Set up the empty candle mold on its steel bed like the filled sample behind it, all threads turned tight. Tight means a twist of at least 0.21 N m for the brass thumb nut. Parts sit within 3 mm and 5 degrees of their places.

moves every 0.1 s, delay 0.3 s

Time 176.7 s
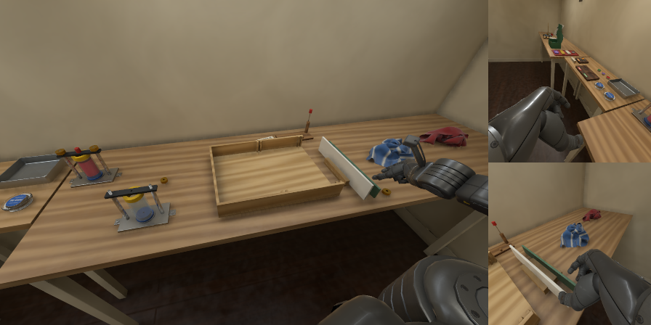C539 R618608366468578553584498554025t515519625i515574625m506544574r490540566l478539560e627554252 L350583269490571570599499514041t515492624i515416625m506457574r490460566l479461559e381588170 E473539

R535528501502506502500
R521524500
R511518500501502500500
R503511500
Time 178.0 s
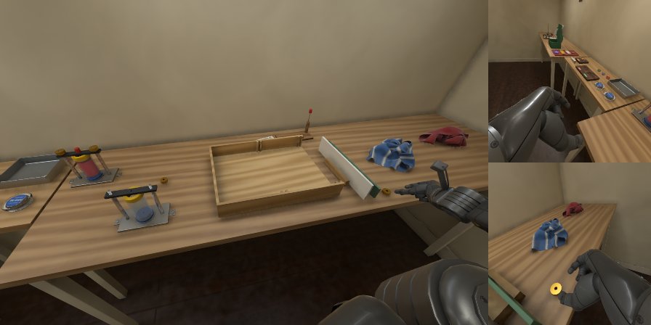C539 R645627366472573562591500541025t515519625i515574625m506544574r490540566l478539560e627562254 L350583269490571570599500514041t515492624i515416625m506457574r490460566l479461559e380588170 E473539

hold
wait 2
R496507506
R493516511
R490523516
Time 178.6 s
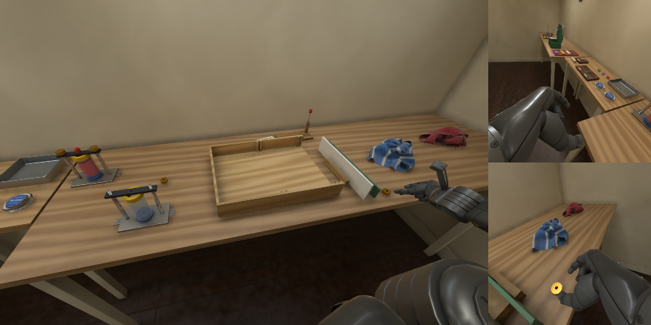C539 R645627366472573562591500542025t515519625i515574625m506544574r490540566l478539560e627562254 L350583269490571570599500514041t515492624i515416625m506457574r490460566l479461559e380588170 E473539

R490524516
R492520514
R494514509499501499500
R496507505
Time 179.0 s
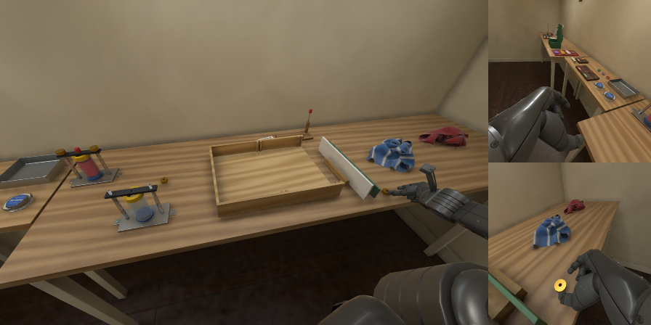C539 R643632369472573562591500542025t515519625i515574625m506544574r490540566l478539560e626566258 L350583269490571570599500514041t515492624i515416625m506457574r490460566l479461559e380588170 E473539

R497504503
Re499504501
hold
hold
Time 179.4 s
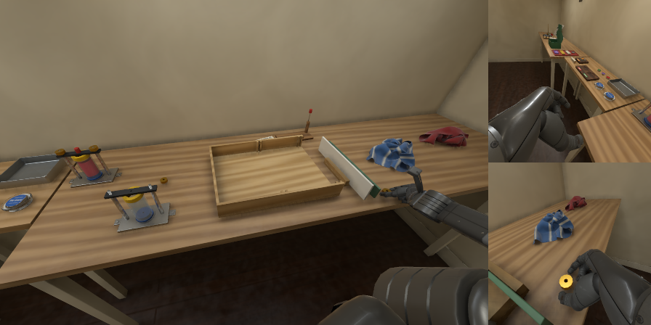C539 R641638373473574562591500541025t515519625i515574625m506544574r490540566l478539560e625571262 L350583269490571570599500514041t515492624i515416625m506457574r490460566l479461559e380588170 E473539

R499499501
hold
Rt500507500i500496500
Rt500513500i500490500
Ri500489500
Rt500505500i500491500
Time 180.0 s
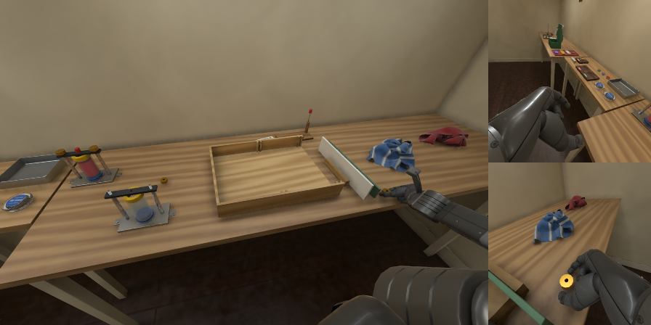C539 R640639373473574561591500541025t515519625i515574625m506544574r490540566l478539560e625572263 L350583269490571570599500514041t515492624i515416625m506457574r490460566l479461559e381588170 E473539

Rt500503498i500497499
Rt501510496i502492497m500500497r500500498l501501498
Rt501513496i502491497r500500497
Rt501507499i501495499m500500497l501500497
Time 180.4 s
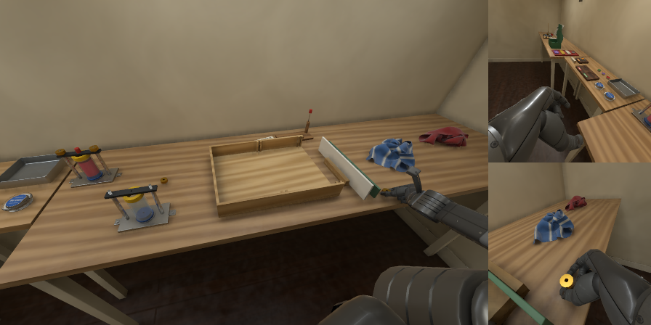C539 R640639374473574562591500541014t515527625i515567626m506544574r490540566l478539560e625572263 L350583269490571570599500514041t515492624i515416625m506457574r490460566l479461559e381588170 E473539

Rt501505499m500500497r500500497l501500497
Rm500500497r500500497
R498494500t501507499i500492498m500500497r500500497l500500498
R498485500500499500500m500500497r500500497l500500498
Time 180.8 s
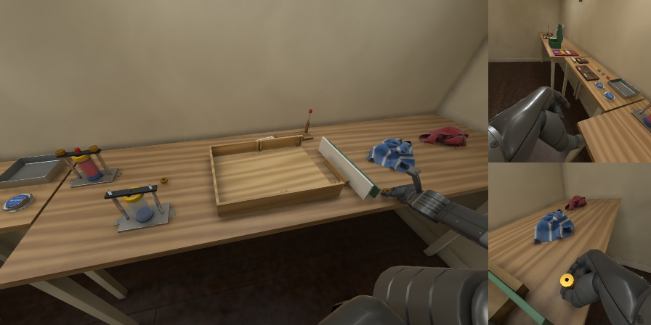C539 R640639373473574561591500541013t515529624i516568625m506544571r490540563l479539557e625572263 L350583269490571570599500514041t515492624i515416625m506457574r490460566l479461559e380588170 E473539

R495472500500498500500
R490461499500496500500m500500497r500501498l500501498
R482453498500494500500t501509498i501491498m500500497r500501498e505471488
R473450496500492500500t502511497i502489497l500501498e504471485
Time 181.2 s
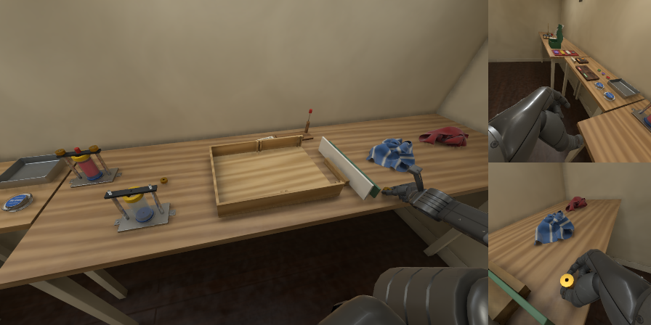C539 R640636373472574561591500541013t515528624i515568625m506544567r490540559l479539554e625571262 L350583269490571570599500514041t515492624i515416625m506457574r490460566l479461559e380588170 E473539

R466450495500490500500t502513497i502488497m500501498r499501498e503473484
R460453494500489500500t502514496i502486496l500501499e502477484
R456457494500489500500t502515496i502484496r499501499l500501499
R453460494500489501500t501516495r500502499
